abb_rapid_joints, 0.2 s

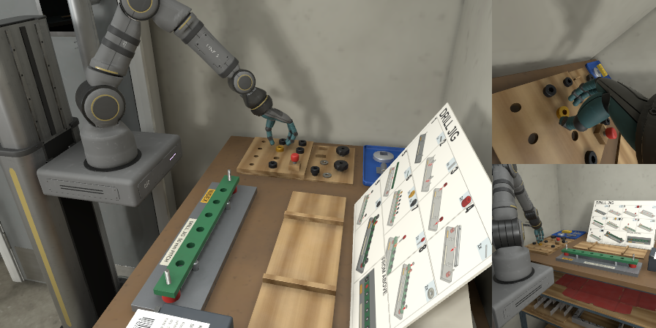R joints -46 24 -19 116 -4 5 17, 472 224 46, 0 0 -100, 95 31 0, 32, tips 13 17 104, 20 62 105, 5 62 105. Torso joints 519. Base. Camera 666 -793 534, -25 84 -48, 96 26 -4
MoveAbsJ [-46.2,24.2,-18.7,116.1,-3.8,4.6,17.1], vmax, fine, tool0;
g_MoveTo 32.4;
Set_thumb [12.8,16.7,104.4];
Set_index [19.8,61.7,105.0];
Set_middle [4.9,61.7,105.2];
Set_torso [518.8];
Set_base [0.0,0.0,0.0];

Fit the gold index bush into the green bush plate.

MoveAbsJ [-45.6,26.2,-18.2,116.3,-3.5,2.5,17.3], vmax, fine, tool0;
g_MoveTo 32.2;
Set_thumb [12.9,16.5,104.3];
Set_index [20.4,61.7,104.9];
Set_middle [4.9,61.9,105.3];
Set_base [-0.1,0.1,0.0];
